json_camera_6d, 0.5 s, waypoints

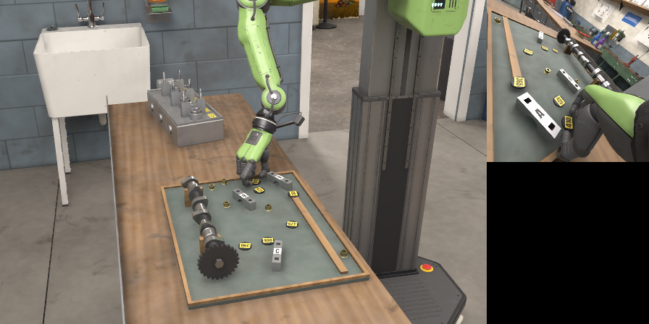R 31 55 1501, 1 90 43, -60 35 -72, 23, tips 16 21 106, 17 74 108, 6 43 75, -10 40 66. Base. Camera 1562, -1 -90 -43
{"arm": {"position": [0.031, 0.055, 1.501], "rotation": [0.801, 0.249, -0.545, -0.599, 0.352, -0.719], "gripper": 0.023, "thumb": [0.016, 0.021, 0.106], "index": [0.017, 0.074, 0.108], "middle": [0.006, 0.043, 0.075], "ring": [-0.010, 0.040, 0.066]}, "base": [0.000, 0.000, 0.000]}

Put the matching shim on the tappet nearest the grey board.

{"arm": {"position": [0.031, 0.057, 1.502], "rotation": [0.799, 0.251, -0.546, -0.601, 0.352, -0.718], "gripper": 0.016, "thumb": [0.017, 0.025, 0.106], "index": [0.017, 0.067, 0.108], "middle": [0.006, 0.043, 0.075], "ring": [-0.010, 0.040, 0.066]}, "base": [0.000, 0.000, 0.000]}
